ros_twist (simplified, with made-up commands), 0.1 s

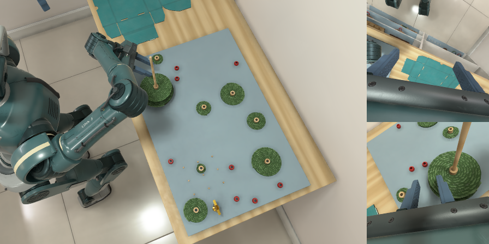R 481 -74 96, 58 -50 -64, -65 -76 0, 34. L 287 209 345, 0 0 -100, 0 100 0, 110. Base. Camera 259 -613 1116, 19 27 -94, 82 -58 0

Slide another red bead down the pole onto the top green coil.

right_twist: {linear: {x: 0.149, y: 0.051, z: -0.024}, angular: {x: -0.01, y: 0.02, z: -0.59}}
right_gripper: {position: 0.034}
left_twist: {linear: {x: 0.000, y: 0.000, z: 0.000}, angular: {x: 0.00, y: 0.00, z: 0.00}}
left_gripper: {position: 0.110}
cmd_vel: {linear: {x: 0.000, y: 0.000}, angular: {z: 0.00}}
